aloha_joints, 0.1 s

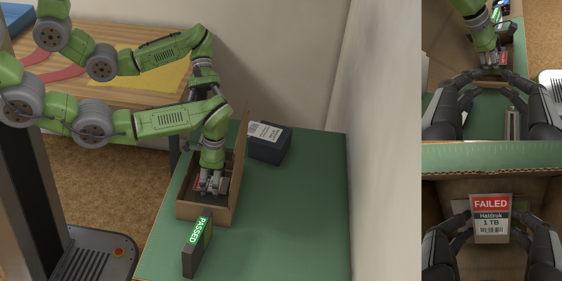R joints -23 20 27 49 40 -118 -27, 552 2 44, -1 0 -100, 0 100 0, 68, tips 18 -43 147, 18 41 146, -18 41 147, -18 -42 146. L joints 19 -17 53 73 93 -125 37, 509 146 170, 28 -70 -66, -95 -10 -29, 31, tips 18 24 146, 18 -23 146, -18 -24 146, -18 24 146. Torso joints 763. Base. Camera 734 -949 978, -15 77 -63, 98 20 1
[0.331, -0.300, 0.920, 1.278, 1.628, -2.173, 0.639, 0.25, 0.018, 0.024, 0.146, 0.018, -0.023, 0.146, -0.018, -0.024, 0.146, -0.018, 0.024, 0.146, -0.396, 0.353, 0.463, 0.850, 0.698, -2.055, -0.478, 0.54, 0.018, -0.043, 0.147, 0.018, 0.041, 0.146, -0.018, 0.041, 0.147, -0.018, -0.042, 0.146, 0.763, 0.000, 0.000, 0.000]

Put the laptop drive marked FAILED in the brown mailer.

[0.314, -0.241, 0.884, 1.307, 1.593, -2.200, 0.413, 0.25, 0.018, 0.023, 0.146, 0.018, -0.024, 0.146, -0.018, -0.025, 0.146, -0.018, 0.024, 0.146, -0.395, 0.357, 0.458, 0.844, 0.697, -2.052, -0.478, 0.56, 0.018, -0.045, 0.147, 0.018, 0.043, 0.146, -0.018, 0.042, 0.147, -0.018, -0.044, 0.146, 0.762, 0.000, 0.000, 0.000]
